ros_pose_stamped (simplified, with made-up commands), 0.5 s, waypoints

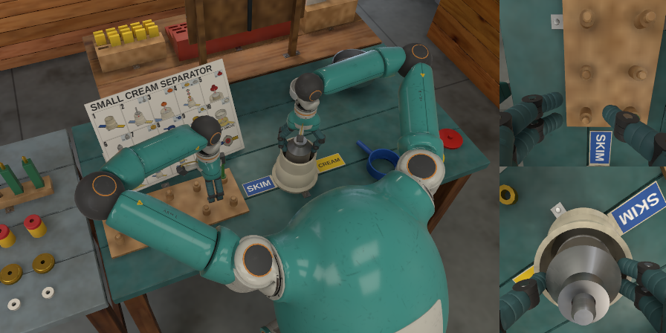R 394 -123 130, -1 0 -100, 63 78 0, 66, tips 0 -42 146, 12 42 147, -12 41 147. L 393 168 126, -1 0 -100, 98 -18 -1, 38, tips 0 28 145, 12 -27 147, -12 -27 147. Base. Camera -264 448 1174, 51 -31 -80, -50 -87 2
right_pose: {position: {x: 0.3944, y: -0.1226, z: 0.1305}, orientation: {x: -0.335, y: -0.942, z: 0.001, w: 0.003}}
right_gripper: {position: 0.0662}
right_thumb: {thumb_x: 0.0000, thumb_y: -0.0420, thumb_z: 0.1455}
right_index: {index_x: 0.0115, index_y: 0.0415, index_z: 0.1466}
right_middle: {middle_x: -0.0115, middle_y: 0.0410, middle_z: 0.1467}
left_pose: {position: {x: 0.3933, y: 0.1679, z: 0.1259}, orientation: {x: -0.768, y: -0.640, z: 0.003, w: 0.003}}
left_gripper: {position: 0.0384}
left_thumb: {thumb_x: 0.0000, thumb_y: 0.0282, thumb_z: 0.1454}
left_index: {index_x: 0.0115, index_y: -0.0274, index_z: 0.1466}
left_middle: {middle_x: -0.0115, middle_y: -0.0271, middle_z: 0.1467}
base: {forward: 0.0000, left: 0.0000, turn_left: 0.000}

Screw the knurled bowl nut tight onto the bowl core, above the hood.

right_pose: {position: {x: 0.3959, y: -0.1259, z: 0.1939}, orientation: {x: -0.331, y: -0.944, z: -0.001, w: 0.003}}
right_gripper: {position: 0.1104}
right_thumb: {thumb_x: 0.0000, thumb_y: -0.0676, thumb_z: 0.1456}
right_index: {index_x: 0.0115, index_y: 0.0665, index_z: 0.1467}
right_middle: {middle_x: -0.0115, middle_y: 0.0649, middle_z: 0.1468}
left_pose: {position: {x: 0.3541, y: 0.0858, z: 0.1432}, orientation: {x: -0.773, y: -0.635, z: 0.002, w: 0.001}}
left_gripper: {position: 0.0386}
left_thumb: {thumb_x: 0.0000, thumb_y: 0.0277, thumb_z: 0.1453}
left_index: {index_x: 0.0115, index_y: -0.0275, index_z: 0.1465}
left_middle: {middle_x: -0.0115, middle_y: -0.0266, middle_z: 0.1466}
base: {forward: 0.0000, left: 0.0002, turn_left: 0.000}
